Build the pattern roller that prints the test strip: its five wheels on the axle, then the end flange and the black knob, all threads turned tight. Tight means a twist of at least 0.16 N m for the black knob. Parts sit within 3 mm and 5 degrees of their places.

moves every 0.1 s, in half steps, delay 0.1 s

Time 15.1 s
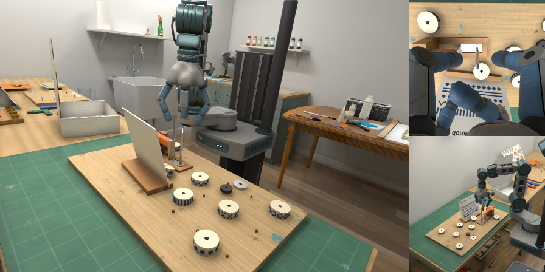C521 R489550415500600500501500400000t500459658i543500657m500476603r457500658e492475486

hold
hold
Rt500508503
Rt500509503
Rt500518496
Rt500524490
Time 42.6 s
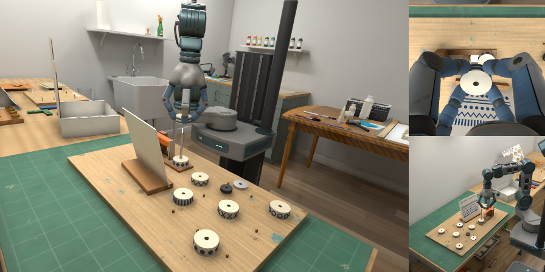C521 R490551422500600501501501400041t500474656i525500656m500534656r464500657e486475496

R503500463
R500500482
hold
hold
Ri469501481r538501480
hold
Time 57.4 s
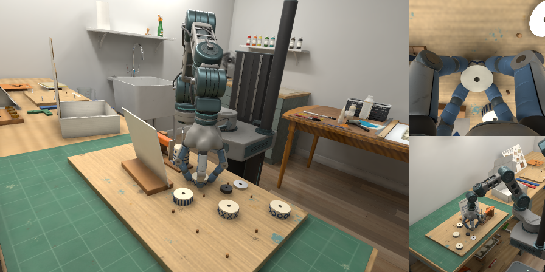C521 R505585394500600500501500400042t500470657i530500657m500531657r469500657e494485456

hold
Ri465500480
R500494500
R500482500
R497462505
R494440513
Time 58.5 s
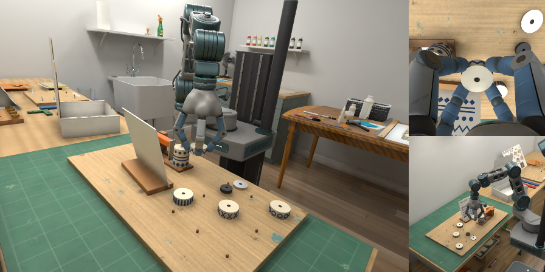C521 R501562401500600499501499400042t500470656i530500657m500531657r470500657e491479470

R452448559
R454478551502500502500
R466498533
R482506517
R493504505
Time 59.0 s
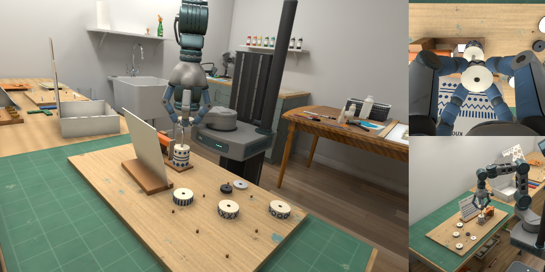C521 R491550414500600500501500400042t500470656i530500657m500531657r470500657e487476486

hold
R500500500
hold
hold
R500506500
R500512500
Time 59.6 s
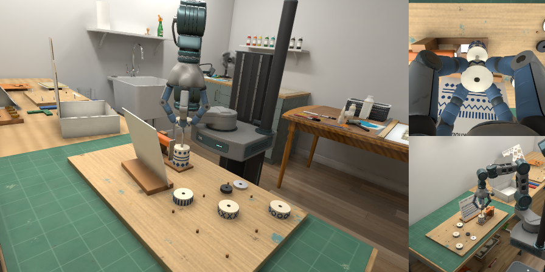C521 R490551415500600500501500400042t500470656i530500657m500531657r470500657e487476486

R500518500
R500524500
R500536500
R500548500
R500552500
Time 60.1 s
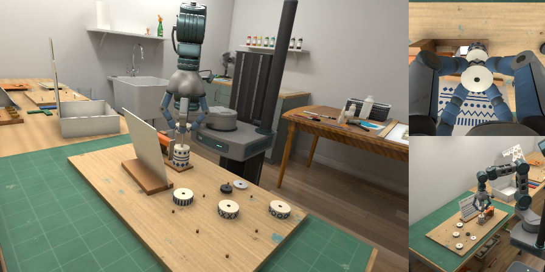C521 R490557415500600500501500400042t500470656i530500657m500531657r470500657e487476485

R500552500
R500540500
R500524500
R500510500
hold
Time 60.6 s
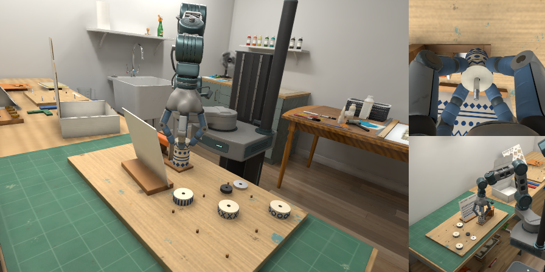C521 R490568414500600500501500400042t500470656i530500657m500531657r470500657e487477482

hold
R500498500t500511496i481500492m500480492r519500492
R500494500t500499500i499500500m500499500r499500500
R500486500t500498500i502500500m500502500r498500500
R500476500t500496500i504500500m500504500r496500500
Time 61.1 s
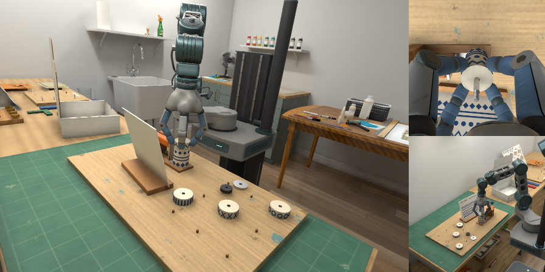C521 R490567415500600500501500400044t500468657i531500657m500532658r468500657e487477482

R503456495t500491500i509500500m500509500r491500500
R509442489t500490501i510500500m500510500r490500500
R523448477500494500500t500494501i507500500m500507500r493500500
R537468461500488500500r497500500
R552496440500480500500e514516440
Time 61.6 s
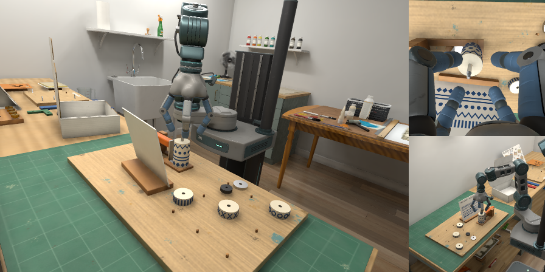C521 R493556411500600500504500400064t500458658i541500658m500542658r458500657e488476483

R560518423500478500500e521520418
R552532410500476500500
R538538398500474500500
R518544395500476500500
R498542399498478500500
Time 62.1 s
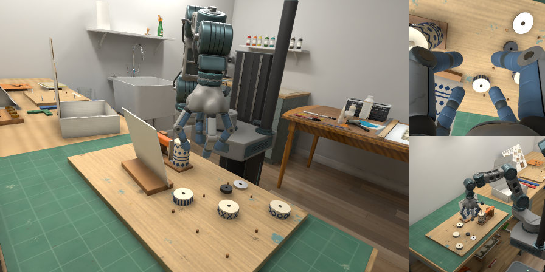C521 R505562389500600501525501403064t500459658i542500657m500542658r458500657e493482461

R480540416498484498500
R467538436498488498500
R456542462
R455546480
R469540492
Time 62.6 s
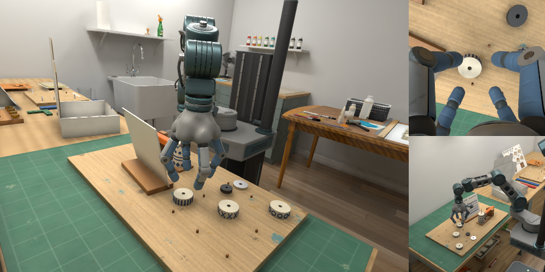C521 R499573372501600501536501407064t500459658i542500657m500542658r458500657e494491442

R486528498
R498514500
hold
hold
hold
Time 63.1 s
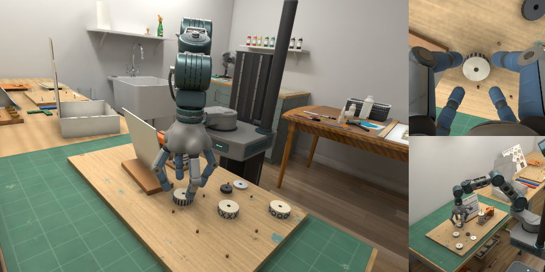C521 R495578371500600500536500407064t500459658i542500657m500542658r458500657e492493440

R500500500
R500506500t500505500i495500500m500494500r505500500
R498516500
R498524500500500502500t500505500i495500500
R498530500t500506500i495500500m500494500r505500500
R500528500t500505500i495500500m500494500r505500500
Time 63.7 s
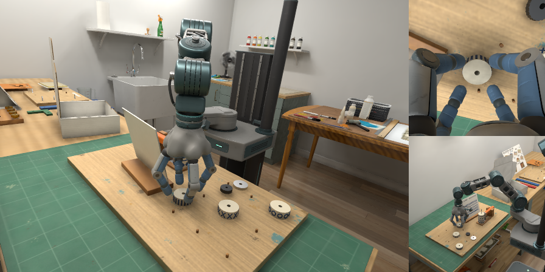C521 R495582371500600500536500407053t500464658i537500657m500537658r463500657e493494439

R500522500t500505500i495500500m500494500
R500512500t500506500i495500500m500494500r505500500
Rt500501500i495500500m500500499r505500500
Ri500500499m500500499r501500500
Rt500510496i486500495m500484494r513500495
Rt500520491i473500487m500469486r526500487
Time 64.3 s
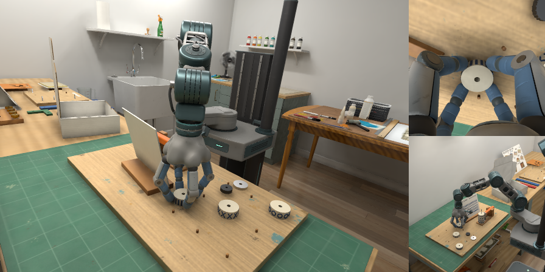C521 R495585371500600500536500407046t500468658i532500658m500533658r468500658e493495438

Rt500527487i463500480m500460479r536500480
Rm500462479
Rt500525488
hold
R500498500
R500490500
R502476500
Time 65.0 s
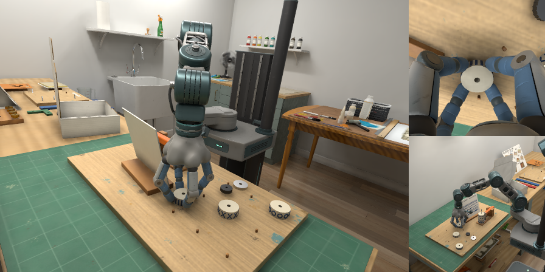C521 R495586371500600500536500407041t500470657i530500657m500531657r470500657e493495438

R513458504
R526444511500502500500
R539432523500504500500
R543426534500506500500
R525428551500506500500e500470559
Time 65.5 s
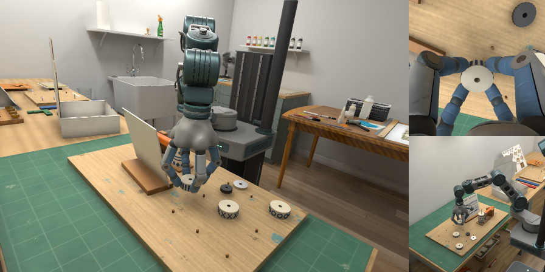C521 R500574373500600500534500406041t500470657i530500657m500531657r470500657e495490443

R499434569500506500500
R477436586500506500500
R469440595502506500500
R461450598
R457460599502504498500
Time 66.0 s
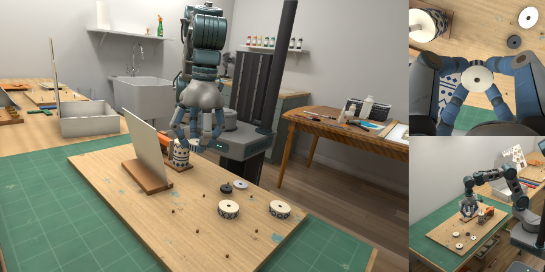C521 R500556392499600499529499404041t500470657i530500657m500531657r470500657e492481463

R460476590
R464488576
R473498550
R482502531
R492502513
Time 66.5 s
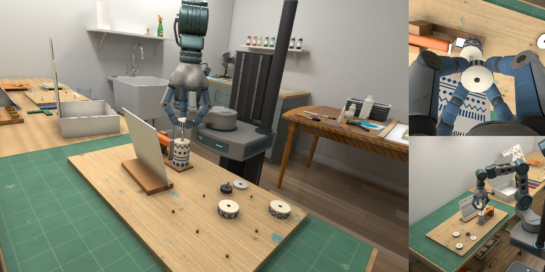C521 R491551413500600499527499404041t500470657i530500657m500531657r470500657e487476485

hold
R500500500
hold
hold
R498506500
R498514500
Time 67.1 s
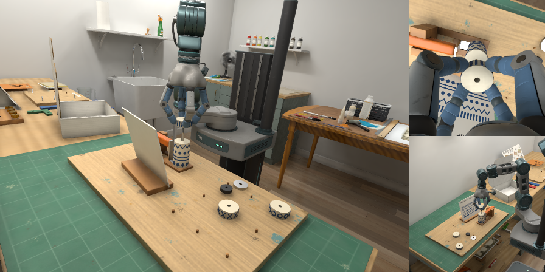C521 R490551414500600500527500404041t500470657i530500657m500531657r470500657e486476486

R498522502
R500528500
R500538500
R500544500
R500538500
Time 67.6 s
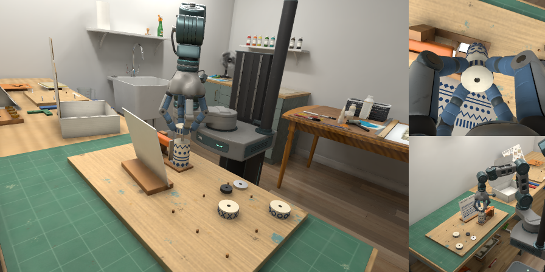C521 R490557415500600500527500404041t500470657i530500657m500531657r470500657e486476485

R500526500
R500512500
hold
R500500500
hold
hold
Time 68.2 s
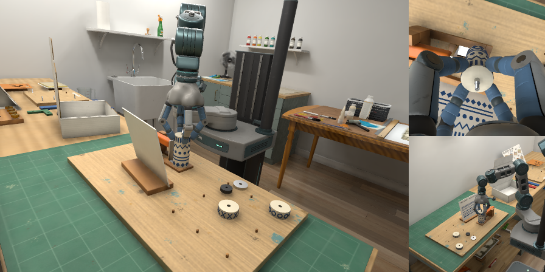C521 R490563415500600500527500404041t500470657i530500657m500531657r470500657e486477484

R500498500t500513495i481500492m500480492r519500492
R500494500t500499500i499500500m500499500r499500500
R500486500t500498500i502500500m500502500r498500500
R502476500t500496500i504500500m500504500r496500500
R508462497500498502500t500490500i510500500m500510500r490500500
R519456491500494502500t500483499i516500499m500515499r485500500
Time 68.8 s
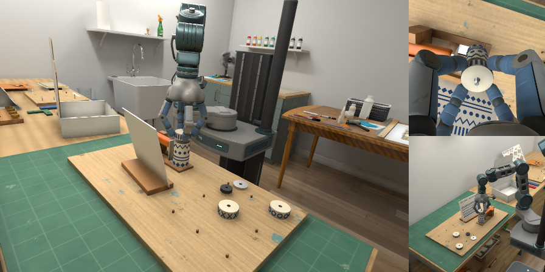C521 R490560414500600500527500404048t500467657i534500657m500534658r466500657e486477484

R542472482500482500500t500488500i512500500m500511500r489500500
R565498473502470500500t500494500
R586522462502460500500i501500500
R597534456500454500500
R601544454500452500500
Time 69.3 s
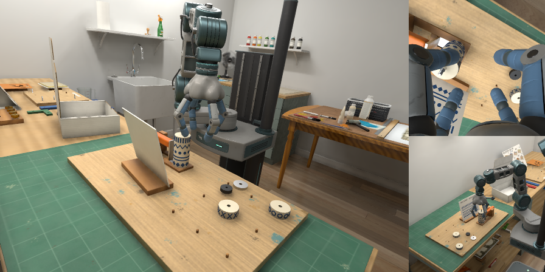C521 R505558408499600500550501413074t500453657i546500657m500546658r454500657e490477478

R601548454500454500500
R599552454500456498500
R593552459498456498500e546530437
R576550465498462498500e540528450
R557548476498472498500
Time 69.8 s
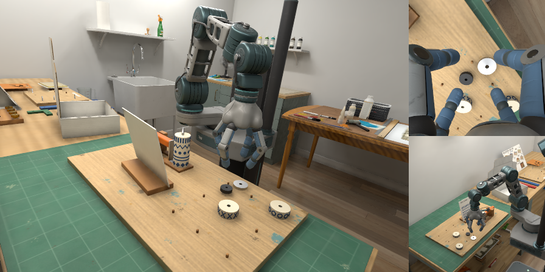C521 R531571396499600500580501441074t500453657i546500657m500546658r454500657e502482460

R532540485
R511530494500496500500
R500514500
R500506500
R500500500
